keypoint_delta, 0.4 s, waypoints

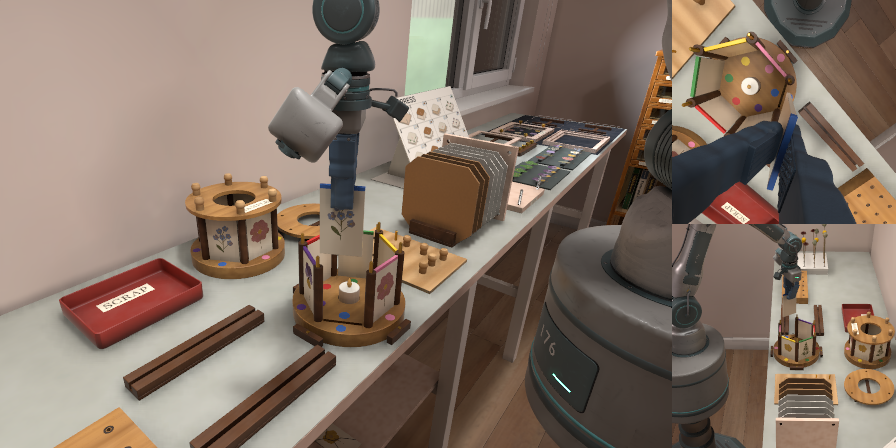R 14 243 598, 0 100 0, -15 0 -99, 4. Base. Camera 496, 1 43 90, 100 -2 0

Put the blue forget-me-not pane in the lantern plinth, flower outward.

R505584502500500495501500504 B500500500
